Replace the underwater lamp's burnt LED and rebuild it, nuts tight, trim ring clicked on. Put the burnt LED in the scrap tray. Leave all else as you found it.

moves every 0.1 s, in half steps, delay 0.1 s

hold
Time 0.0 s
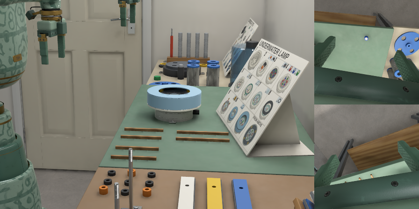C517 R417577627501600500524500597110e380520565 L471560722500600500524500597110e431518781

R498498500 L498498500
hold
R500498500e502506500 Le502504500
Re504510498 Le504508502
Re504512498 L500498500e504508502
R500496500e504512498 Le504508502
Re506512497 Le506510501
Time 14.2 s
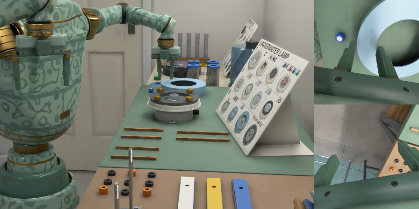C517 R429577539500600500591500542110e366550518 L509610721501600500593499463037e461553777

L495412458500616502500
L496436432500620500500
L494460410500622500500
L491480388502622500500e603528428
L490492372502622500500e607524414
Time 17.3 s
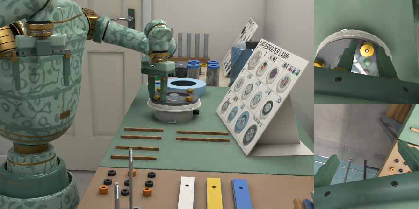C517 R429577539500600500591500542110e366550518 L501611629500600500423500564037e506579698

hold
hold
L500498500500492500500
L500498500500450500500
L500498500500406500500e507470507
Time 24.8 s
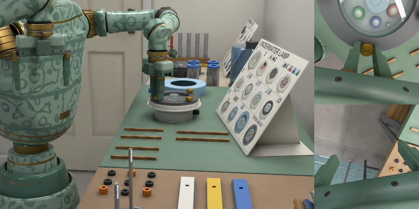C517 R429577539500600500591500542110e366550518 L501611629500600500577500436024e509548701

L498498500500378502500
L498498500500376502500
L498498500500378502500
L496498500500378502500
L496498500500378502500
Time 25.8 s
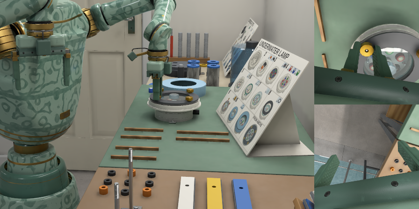C517 R429577539500600500591500542110e366550518 L501611630501600500501500600024e502526696

L494498497500428502500
L494498497498472502500
hold
hold
L494498497500500500510
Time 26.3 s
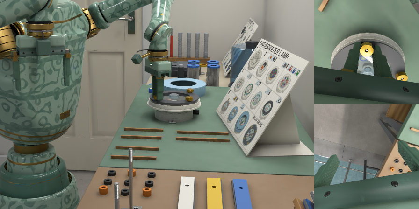C517 R429577539500600500591500542110e366550518 L501611630501600500459500591024e501523695

L494498497500502500509
hold
L500498500
L500498502498508502500
L500498502498550500500
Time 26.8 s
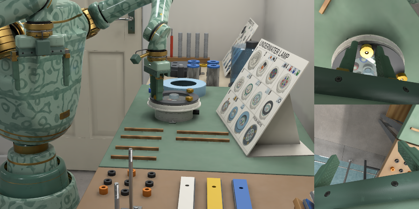C517 R429577539500600500591500542110e365550518 L501610629501600500460500591033e500522694

L500500502500594500500
L500500502500618500500
L500500500500622500500
L500500500500622498500
L500500500500622498500
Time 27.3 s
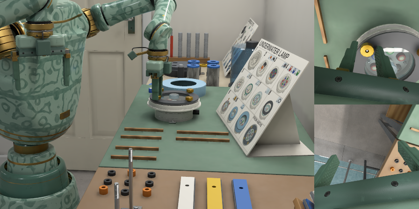C517 R429577539500600500591500542110e366550518 L501610629500600500537500593033e505531698

L500500502500622500500
L500500502500622500500
L500500502500620500500
L498500502500622500500
L498500502500622498500
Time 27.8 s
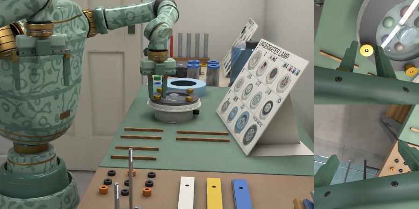C517 R429577539500600500591500542110e366550518 L501610629499600500600501496033e508545701

L500502500500622498500
L500502500500622500500
L500500502500622500500
L500500502500622500500
L500500502500622498500
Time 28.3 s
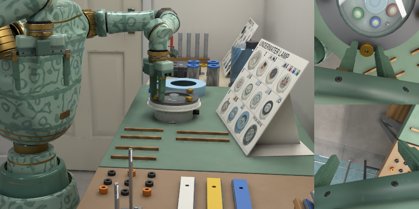C517 R429577539500600500591500542110e366550518 L501610629500600500539500408033e509555702

L500500500500622500500
L500500500500622500500
L498500502498622500500
L498500502498622500500
L500500502500620498500
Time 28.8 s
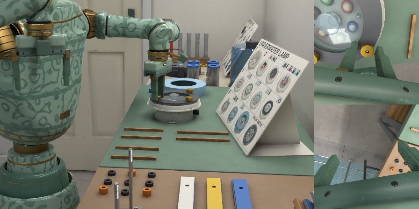C517 R429577539500600500591500542110e366550518 L501611630500600500434500425033e509566702

L500500500500622498500
L500500500500624500500e491546491
L500502500500614500479
L500502500500572500500
L502500502500526498500
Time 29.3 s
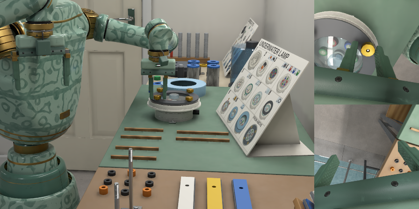C517 R429577539500600500591500542110e365550518 L501611629499600500402499520024e507575699

hold
L502500502500490498500
L502500502502448498500
L502500502502404500500
L502500502500380500500
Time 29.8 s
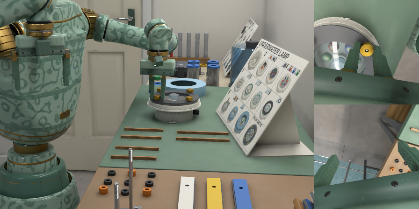C517 R429577539500600500591500542110e366550518 L500611629500600500400500502024e508572700

L502500502500374500500e507460507
L502500502502374500500
L502500502502372500500
L504500502502372500500
L504500502502374500500
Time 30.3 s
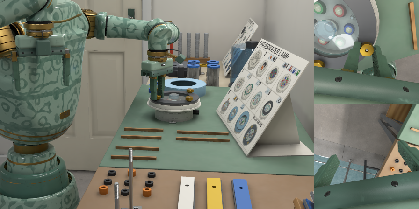C517 R429577539500600500591500542110e366550518 L500611629500600500454500411024e509561702

L504500502502374500500e500462502
L504498502502374500500
L504498504502374500500
L502498504502374500500
L502498504502374500500
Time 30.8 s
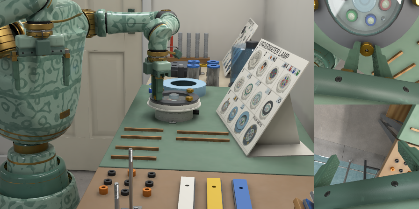C517 R429577539500600500591500542110e365550518 L500611629500600499560500420024e509551702

L502498504502374500500
L502498504502374502500
L500498504502374502500
L500498504502374502500
L500498504502374502500
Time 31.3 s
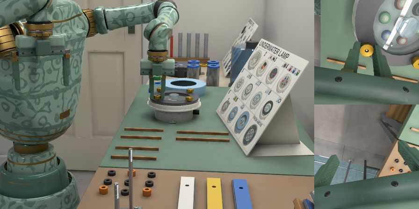C517 R429577539500600500591500542110e365550518 L501611629500600500598500519024e507540700

L498498502500374502500
L498498502500374500500
L498498502500374502500
L496498502500374502500
L496498500500374502500
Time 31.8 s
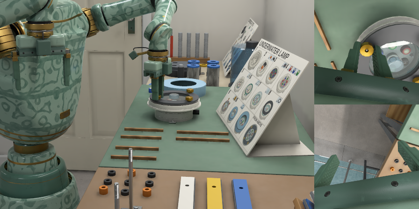C517 R429577539500600500591500542110e365550518 L501611629500600500525500597024e504529697

L496498500500382502510
L496498500500426502509
L496498500500470500500
hold
L500500500500506500500
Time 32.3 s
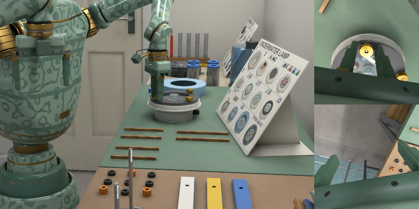C517 R429577539500600500591500542110e365550518 L501611630500600500460500592033e501523695

L500500500500550500500
L500498500500596500500
L500498502500616500500
L500500502500622500500
L500500502500622498500
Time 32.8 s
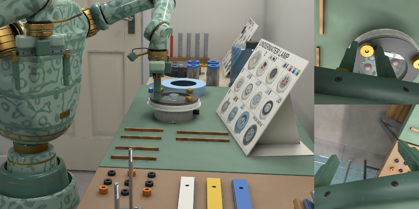C517 R429577539500600500591500542110e365550518 L501610629500600500526500596033e505531698

L500500500500622498500
L500500502500622500500
L500500502500622500500
L500500502500622500500
L500500500500622500500
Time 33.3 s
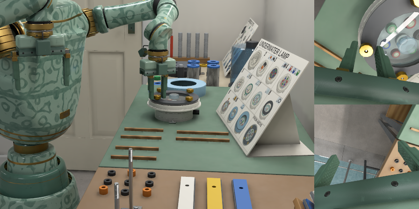C517 R429577539500600500591500542110e365550518 L501610630500600500596500529033e507540701

L500500500500622500500
L500500500500622498500
L500500502500622498500
L498500502500622500500
L498500500500622500500
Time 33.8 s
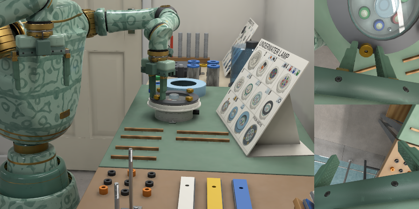C517 R429577539500600500591500542110e365550518 L501610630500600500559500420033e509553702

L500500500500624500500
L500500502500622500500
L500500502500622500500
L500500500498622498500
L498500500498622500500
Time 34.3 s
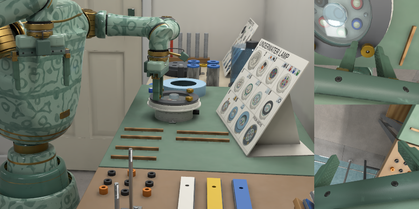C517 R429577539500600500591500542110e365550518 L501610630500600500453500412033e509563702

L498500502500622500500
L500500502500624498500e493546491
L500500500500622500500
L498500500500612500479
L500500500500572500500
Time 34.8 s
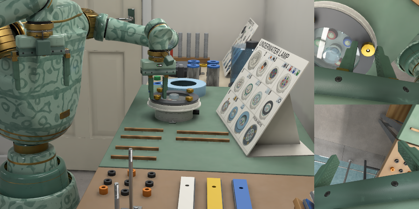C517 R429577539500600500591500542110e365550518 L501610629499600500400499504029e507574700

L502500502500528498500
hold
hold
hold
L502500500500448500500
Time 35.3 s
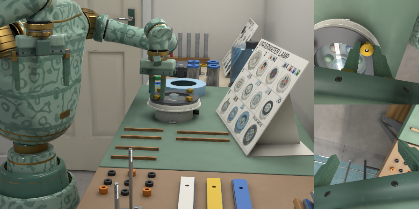C517 R429577539500600500591500542110e365550518 L501610629500600500403500526024e507575700

L502500500500398500500e509468507
L502500500500376500500
L502500502502376500500
L502500502502374500500
L504500502500374500500e503462506
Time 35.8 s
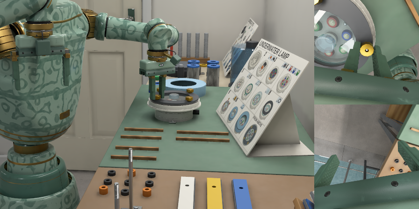C517 R429577539500600500591500542110e366550518 L500610629500600500427500432024e509565701

L504500502500372500500
L504498502500372500500
L504498502502374500500
L504498502502374500500
L504498502502374500500
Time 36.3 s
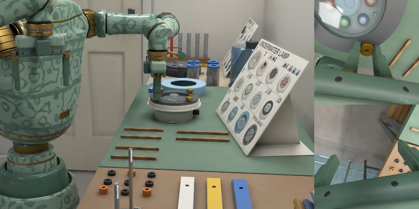C517 R429577539500600500591500542110e365550518 L500611629499600500530500405023e509555702

L502498504502374500500
L502498504502374500500
L502498504502374500500
L500498504502374500500
L500498504502372500500e493460495
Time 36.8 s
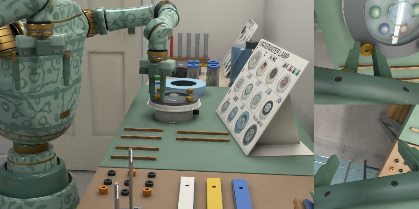C517 R429577539500600500591500542110e365550518 L501611629500600499599500485023e508544701

L498498504502374502500
L498498504500374502500
L498498502500374502500
L496498502500374502500
L496498502500376502500
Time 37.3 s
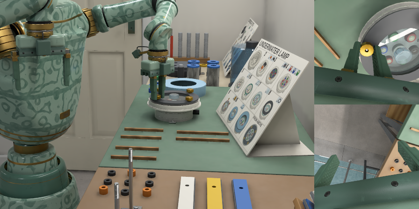C517 R429577539500600500591500542110e366550518 L501611629501600500556500583023e505533699

L494498501500376502500
L494498501500374502500
L494498499500382502510
L494498499500422502500
hold
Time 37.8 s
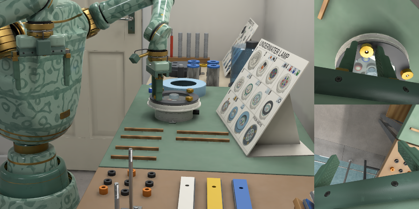C517 R429577539500600500591500542110e365550518 L500610629500600500462500592033e501523695

hold
L500500502500508500500
L500498502500548500500
L500498502498594500500
L500500502498618500500
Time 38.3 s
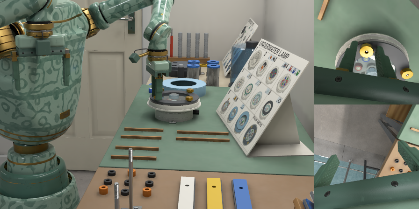C517 R429577539500600500591500542110e365550518 L501610629500600500493500600033e503527697

L500500502500624498500
L500500500500622498500
L500500500500622500500
L500500500500622500500
L500500502500622498500
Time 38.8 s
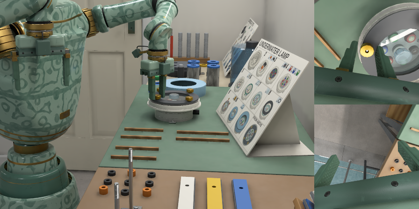C517 R429577539500600500591500542110e365550518 L501610629500600500587500550033e507539700

L500500502500622498500
L500500500500622500500
L500500500500622500500
L498500502500622500500
L498500502500624498500
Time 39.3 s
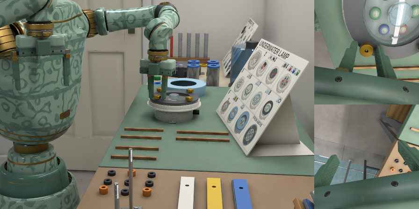C517 R429577539500600500591500542110e365550518 L501610629499600500583500444033e509549702

L500500500500624498500
L500500500500622500500
L500500500500622500500
L500500502500622500500
L500500502500622498500
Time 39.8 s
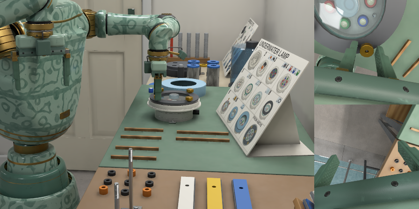C517 R429577539500600500591500542110e365550518 L501610629500600500496500400033e509557702

L498500500500622498500
L498500500500622500500
L500500502500622500500
L500500502500622500500
L498500500500622500500e491546491
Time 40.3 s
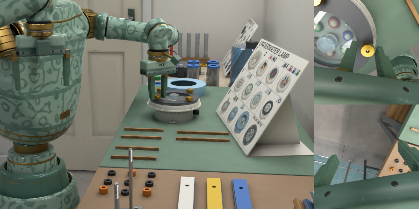C517 R429577539500600500591500542110e365550518 L501610630500600500408500460033e508567701

L498500500500622500500
L500500500500622500500
L500500500500614500479
L500500500500572500500
L498500500500528500500
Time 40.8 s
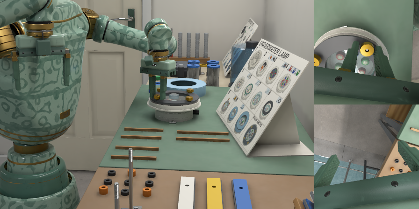C517 R429577539500600500591500542110e365550518 L501610629500600500422500563024e506579698

hold
L500500500500490500500
L500500500500448500500
L500500500500404500500e509474509
L500498500500382500500
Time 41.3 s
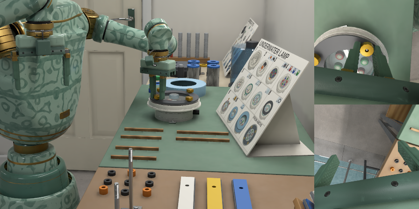C517 R429577539500600500591500542110e365550518 L501610629500600500406500534024e506576699

L500498500500378500500
L500498500500378500500e507460507
L500498500500376500500
L502498500500376500500
L502498500500376500500
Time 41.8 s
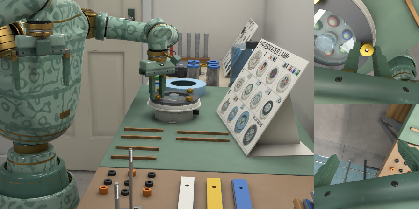C517 R429577539500600500591500542110e365550518 L500610629500600500421500439024e508567701

L502498500500376500500
L502498500500376500500
L502498502500376500500
L502498502500378502500e500466500
L502498502500378502500
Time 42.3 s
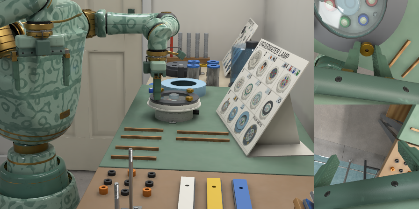C517 R429577539500600500591500542110e365550518 L500610629500600500531500405024e509554702

L502498502500376500500
L502498502502376500500
L500498504502378500500
L500498504502376500500
L500498504502376502500
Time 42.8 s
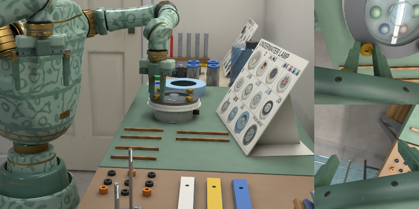C517 R429577538500600500591500542110e365550518 L501610629500600499597499475024e508546701

L498498504502376502500
L498496502500378502500
L496496502500378502500
L496494502500378502500
L496494500500378502500
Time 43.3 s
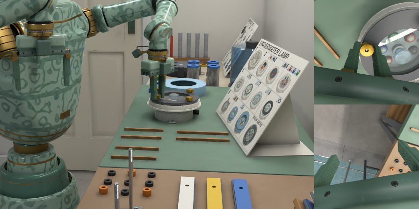C517 R429577539500600500591500542110e366550518 L501610629500600500555500584024e505533699

L496494500500378502500
L494494501500376502500
L494492501500386502500
L494494499500430500500
L496496498500472500500
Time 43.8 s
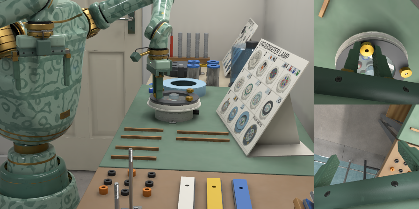C517 R429577539500600500591500542110e366550518 L501609630500600500461500592024e500522695

hold
hold
L494488499
L494480497500508500500
L485472494500532500500
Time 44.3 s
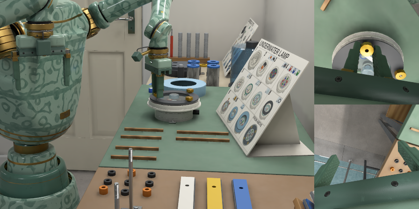C517 R429577539500600500591500542110e366550518 L501607629500600500460500592024e500521695

L477468491500560500500
L458476483500584500500
L441490476500600500500
L439508475500606500500
L447524478500606500500
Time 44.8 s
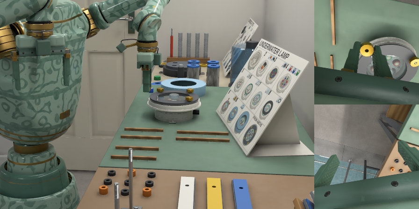C517 R429577539500600500591500542110e365550518 L489604624501600500534500594024e501525692

L464544484500606500500
L477558491500606500500
L485568496500606500500
L492572497500604500500
L496566498498590500500
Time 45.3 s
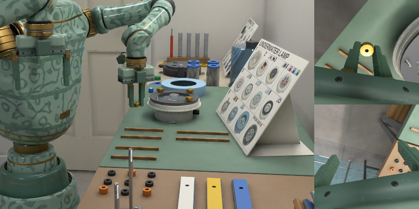C517 R429577539500600500591500542110e366550518 L483619622500600500597500525024e506544688

L498556500498572500500
L500542502500542498500
L500532502
L498516500500502500500
L498504500
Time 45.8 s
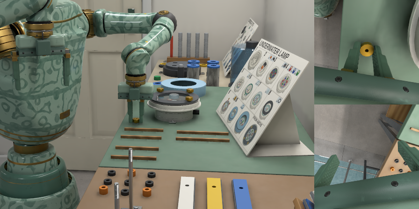C517 R429577539500600500591500542110e365550518 L483629622500600500600500490024e507554688

hold
hold
L500502500500500500514
hold
hold
hold
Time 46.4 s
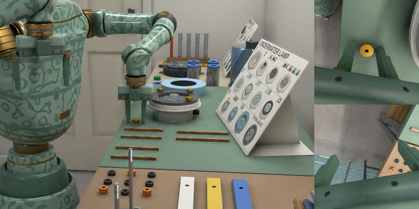C517 R429577539500600500591500542110e365550518 L483630622500600500600500490038e507555688

L498490502
L498474502
L500458500500518500500
L500448500500554500500
L500440504500586500500
L501436506500604500500
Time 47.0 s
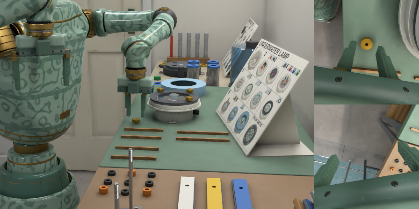C517 R429577539500600500591500542110e365550518 L483620622500600500594500465038e507550689

L505438509500610500500
L508442513500610500500
L510450521500612500500
L515460530500612500500e505520530
L523474542500610500500e507532542
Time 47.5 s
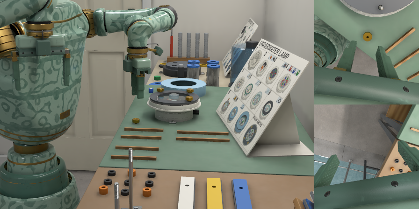C517 R429577539500600500591500542110e365550518 L485606625500600500530500405038e508549694

L530488553500610498500e506540554
L535498560500612498500e503544560
L535500564502612500500e499546563
L537500564502612500500
L537500564500610500500
